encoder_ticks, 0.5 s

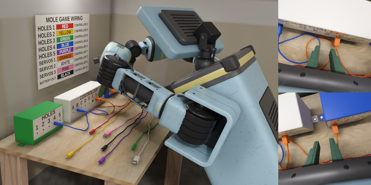R joints 144 40 -105 89 92 -72 40, 649 -226 90, 38 6 -92, 16 -99 0, 25. L joints 139 -5 -97 63 -95 84 -104, 624 -65 89, 38 6 -92, 14 -99 0, 25. Torso joints 316. Base. Camera -136 1011 506, 45 -85 -30, -87 -48 6
3687,2500,852,3057,3092,1234,2503,25,3624,1994,946,2767,971,3008,869,25,316,0,0,2048

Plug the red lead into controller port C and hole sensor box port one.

3684,2501,852,3052,3094,1235,2498,25,3623,1989,946,2757,971,3008,864,25,316,-36,51,2049
